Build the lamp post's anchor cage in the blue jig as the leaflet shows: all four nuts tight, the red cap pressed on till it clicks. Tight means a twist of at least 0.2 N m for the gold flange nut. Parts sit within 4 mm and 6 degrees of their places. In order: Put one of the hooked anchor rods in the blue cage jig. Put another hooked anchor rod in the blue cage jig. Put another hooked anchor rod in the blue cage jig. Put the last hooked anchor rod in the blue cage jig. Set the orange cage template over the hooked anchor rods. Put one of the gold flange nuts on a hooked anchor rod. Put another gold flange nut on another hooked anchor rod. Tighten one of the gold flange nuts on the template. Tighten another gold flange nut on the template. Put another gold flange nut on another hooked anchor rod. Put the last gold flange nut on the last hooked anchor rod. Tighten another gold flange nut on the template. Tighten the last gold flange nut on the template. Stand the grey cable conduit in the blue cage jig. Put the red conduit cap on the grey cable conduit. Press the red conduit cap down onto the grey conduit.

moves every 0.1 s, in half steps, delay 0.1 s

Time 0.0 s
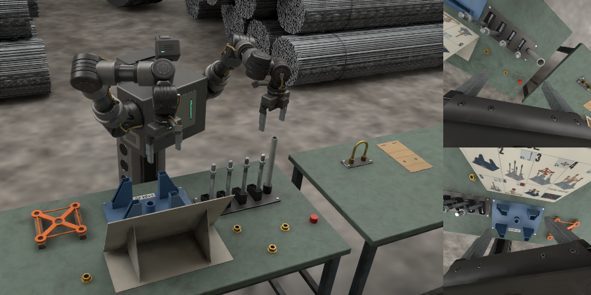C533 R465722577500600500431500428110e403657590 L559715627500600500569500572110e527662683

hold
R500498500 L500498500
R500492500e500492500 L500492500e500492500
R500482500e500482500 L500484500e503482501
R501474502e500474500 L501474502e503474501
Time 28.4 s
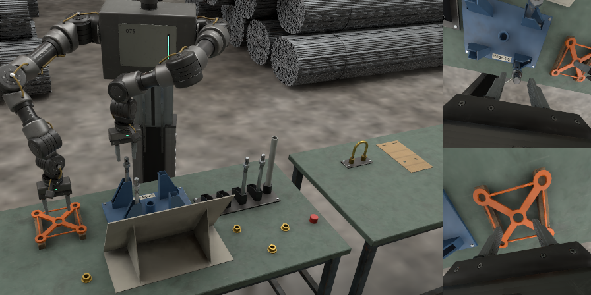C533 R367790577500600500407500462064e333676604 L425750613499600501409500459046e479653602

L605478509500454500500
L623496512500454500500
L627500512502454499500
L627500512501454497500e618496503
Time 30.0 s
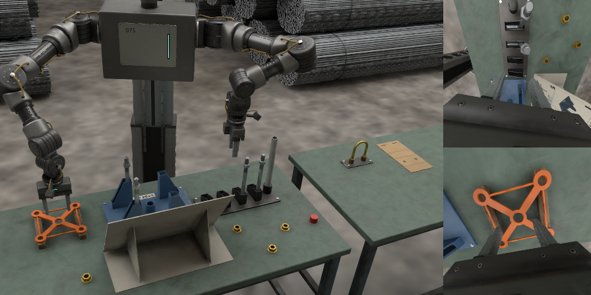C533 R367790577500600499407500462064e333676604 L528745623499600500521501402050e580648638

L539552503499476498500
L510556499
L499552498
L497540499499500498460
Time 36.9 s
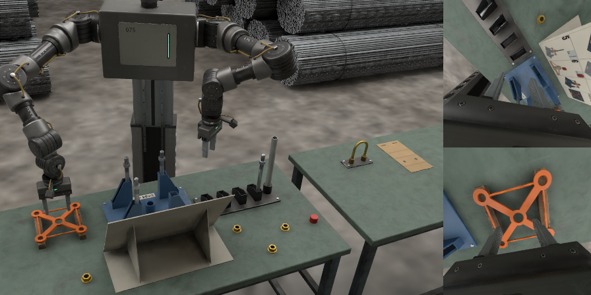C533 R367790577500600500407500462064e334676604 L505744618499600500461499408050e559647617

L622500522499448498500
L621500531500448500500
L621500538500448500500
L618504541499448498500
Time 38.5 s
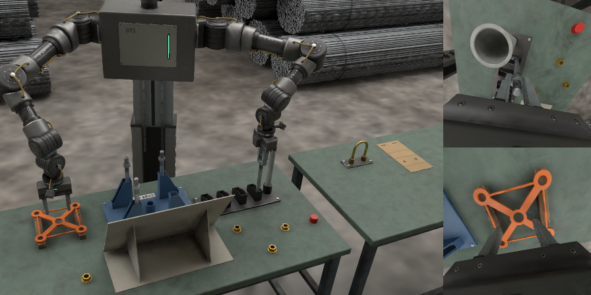C533 R367790577500600499407499462064e333676604 L555761631500600500540500408024e593659664

hold
L501482502
L501462502
L498442501
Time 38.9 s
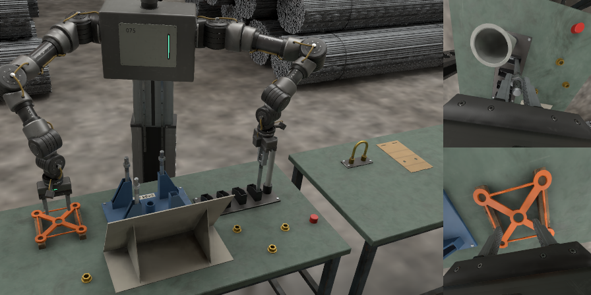C533 R367790577500600500407499462064e333676604 L555760631500600500540500408024e594658665

L495428498500504500500
L476426485500520500500
L453430468498540501500
L424444448498554501500
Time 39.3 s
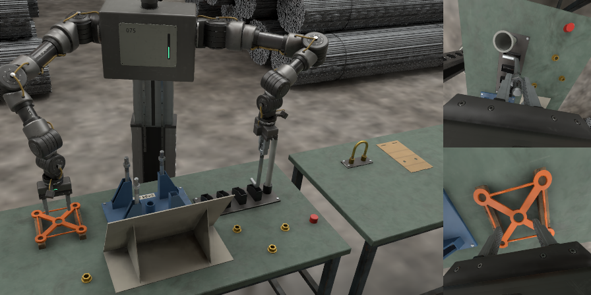C533 R367789577500600499407499462064e333676604 L553746630500600501534500406024e594654666

L403460435500558500500e442462378
L391468432500558500500e427448371
L389468433498558501500e415450379
L388470442500558500500e411462392
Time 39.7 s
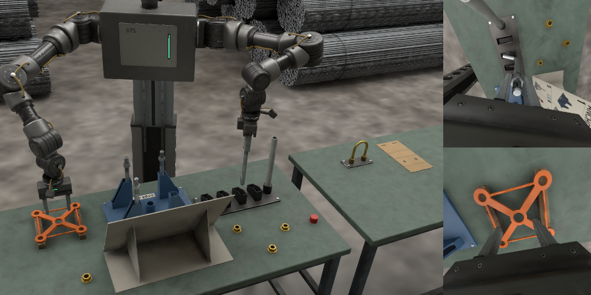C533 R367790577500600500407499462064e333676604 L534737617500600500492500400024e583645643

L385470445500560500500e403470399
L383474450498560501500e398476411
L380478453498560501500e395480420
L378482460499558503500e389484431
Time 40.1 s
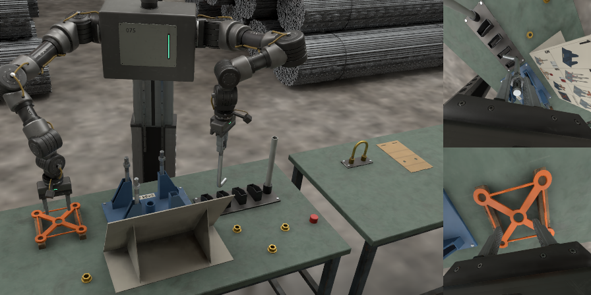C533 R367790577500600500407499462064e333676604 L510731605501600500450500413024e562638621

L377482465499558503500e388482442
L383484474498556501500e392486451
L391486479498550501500e393486461
L419490486500536500500
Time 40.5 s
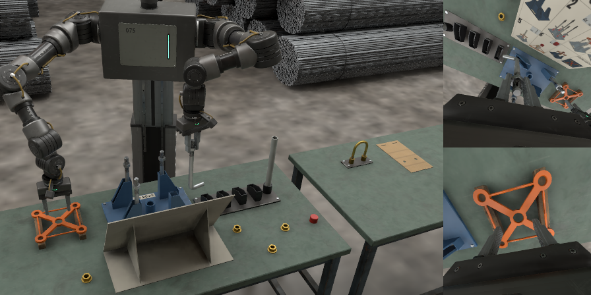C533 R367790577500600500407500462064e333676604 L483728597500600500418500443024e538635607

L450492490500524500500
L480496497
hold
L503496501500500500500
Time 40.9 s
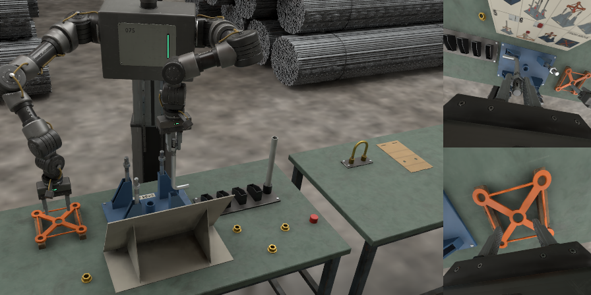C533 R367790577500600500407500462064e333676604 L471727594500600500408500460024e526634604

hold
L500498500
R496504499500498500500 L500510500498500501500
R495512498e499516504 L502522499
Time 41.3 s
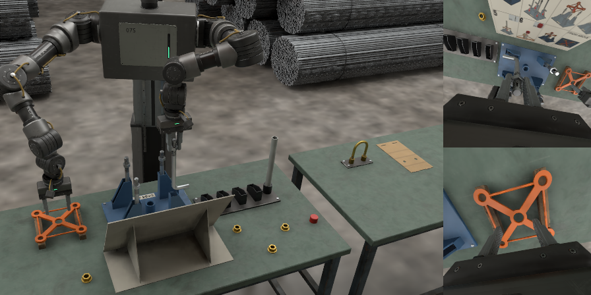C533 R367790577500600500407500462064e333676604 L471727594500600500408500460024e526634604

R497532497500498500500e501536510 L503530501
R499550498 L502536499
R501550502500498500500 L500546500
R501542502 L499558503
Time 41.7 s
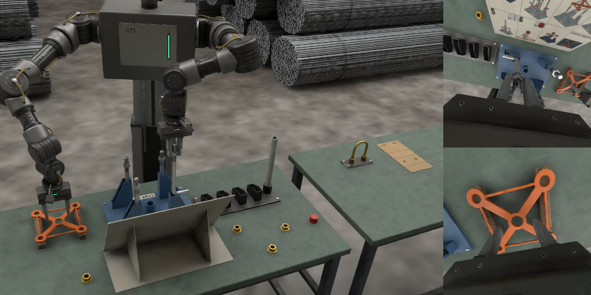C533 R366796576500600500408500461064e335683605 L471734594500600499408499460024e526639603

R500532500 L499576503
R500524500499500498460 L498586501
R501514502500500500460 L501576502
R500504500500500500460 L501558502
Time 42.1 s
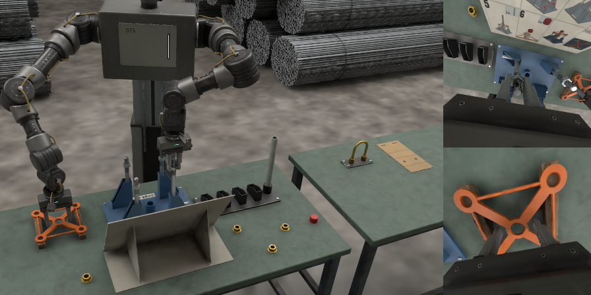C533 R366804576500600500408500460064e338688606 L471750594500600499408500460024e524652601

R500500500500500500460 L501540502e491530499
R500498500500500500490 L499526503500500500522e491516499
R500498500500500500490 L500510500e496506499
R500498500500500500490 L501502502
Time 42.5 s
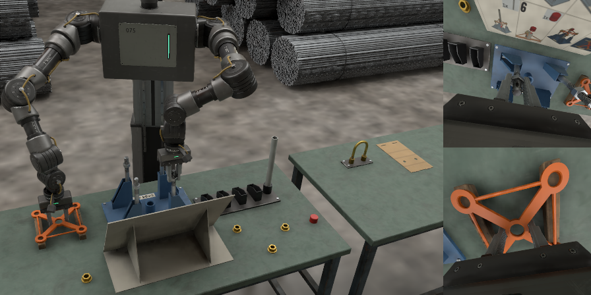C533 R367805576500600500408500460045e338689606 L471761594500600499408499460029e523659601

L501500502
hold
hold
hold
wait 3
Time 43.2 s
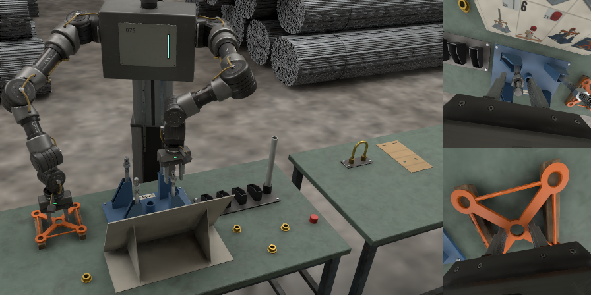C533 R367805576500600500408500460045e338689606 L471761594500600499408500460046e523659601

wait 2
R501480502 L500484500
R503458503 L500464500
R519428506 L501444502500498500500
R541402513e483440487 L507434502500494500500
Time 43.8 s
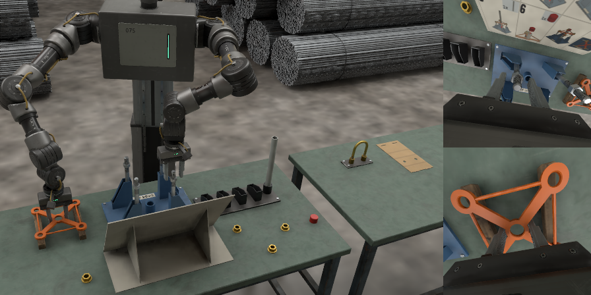C533 R367799577500600500408500461045e336686606 L471756594500600499408500460046e523657601

R560390519e497432480 L532436501500472500500
R570392524e513434476 L561454500500450500500
R576394524e520440478 L590496498501444502500
R578394523e528442477 L609538496501448502500
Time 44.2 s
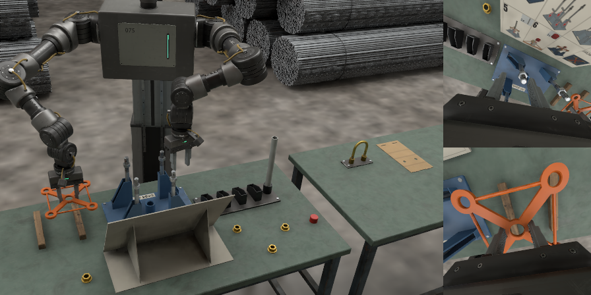C533 R380777581500600500408500461045e335673602 L479744594500600499421499438046e531648603

R579396525e536440477 L616558497502450499500
R580398527e547442477 L616558497500450500500
R587408531e561446474 L611556497500452500500
R597422534e576454475 L611556497500452500500e572534549
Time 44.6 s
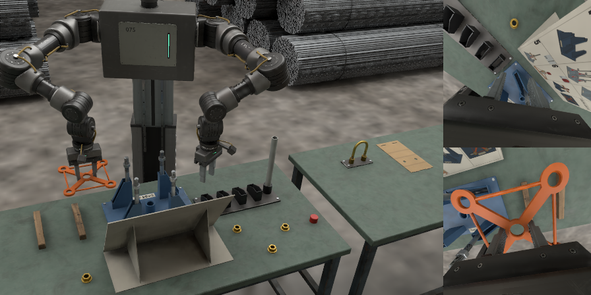C533 R396756586500600500408500461045e342661598 L504756593500600500450500413046e551655612

R606438537e591466476 L616558497500450500500e567532551
R617450537e610458480 L615554495498450501500e560526551
R618476541e621462487 L614560498500452500500
R618490541 L611556497499454498500
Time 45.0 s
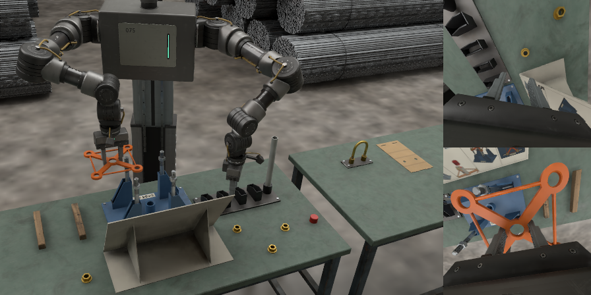C533 R420744594500600500408500461045e362652593 L529769592499600500485500401046e566662623

R614504540 L611554497499452498500
R602512536 L609554496500452500500
R575510526e573526508 L609556496500452500500
R546504516e541526507 L609556497499452498500
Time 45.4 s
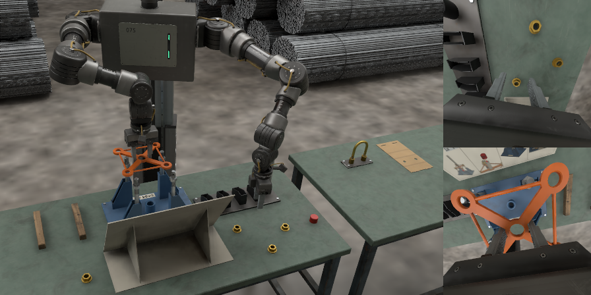C533 R444746602500600500408500460045e387653593 L554782591499600501521501402046e573670631

R522500507 L607552498499452498500
L596546496497458499500
L569534497497470499500
L542520498500482500500
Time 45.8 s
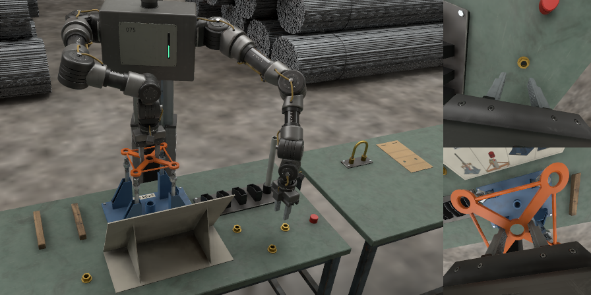C533 R448747603500600500408500460045e393656594 L576793591500600500552500415046e573679635

L518508498500490500500
hold
L498500501
hold
hold
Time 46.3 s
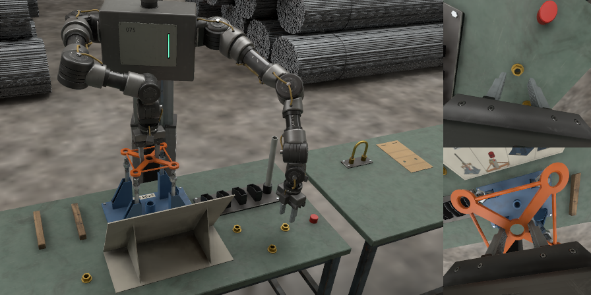C533 R448747603500600500408500460045e392656594 L580795590500600500558501418046e572682635

hold
R500508500
R500520500
R500526500
R500524500
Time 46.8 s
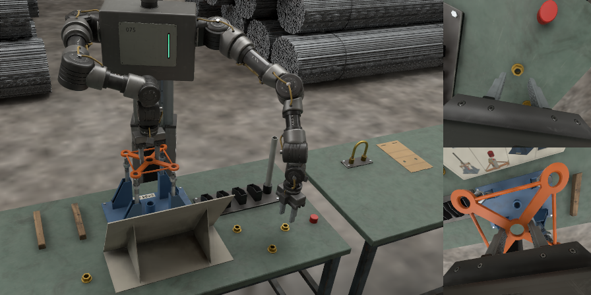C533 R448750603500600500408500460045e393658594 L580795590500600500558500418046e572682635

R501522502
R499522503 L501498502
R499522503
R501518502
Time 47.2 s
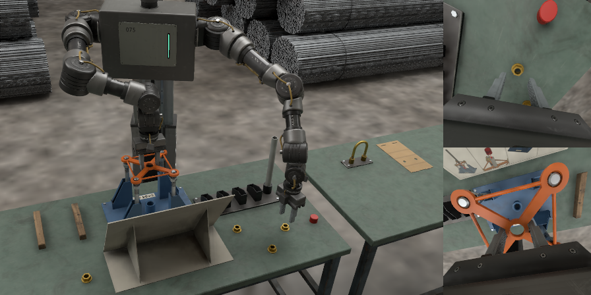C533 R448756603500600500408500461045e393663595 L580795590500600500558500418046e572682635

R500508500
hold
hold
R501496502
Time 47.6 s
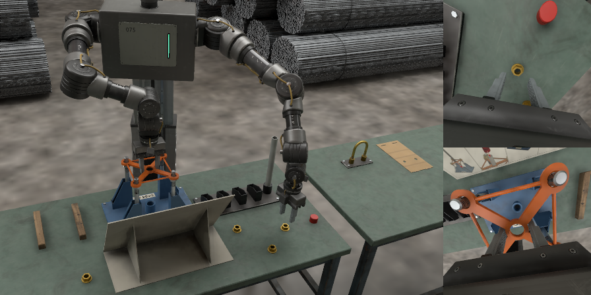C533 R448759603500600500408500460045e393665595 L580795590500600500558500418046e572682635

hold
hold
R498500501498500501515
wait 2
R500500500500500500500
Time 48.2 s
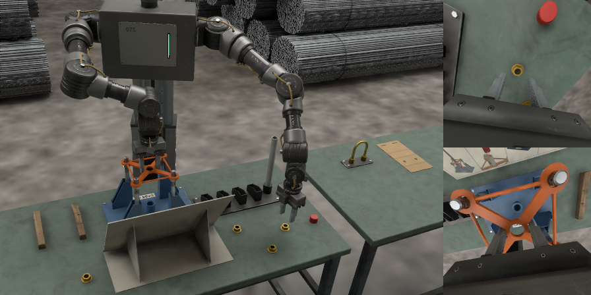C533 R448759603500600500408500461053e394665595 L580795590500600500558500418046e572682635

hold
hold
R498490501 L500504500500494500500
R499474503 L500512500500480500500
